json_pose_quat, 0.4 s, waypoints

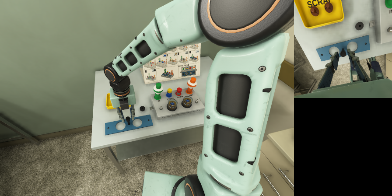R 329 285 74, 0 0 -100, 35 -94 0, 34. Base. Camera -2 145 611, 65 8 -75, 13 -99 0
{"arm": {"position": [0.329, 0.285, 0.074], "rotation": [0.001, 0.984, 0.176, -0.001], "gripper": 0.034}, "base": [0.000, 0.000, 0.000]}

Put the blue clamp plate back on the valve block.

{"arm": {"position": [0.329, 0.285, 0.069]}}
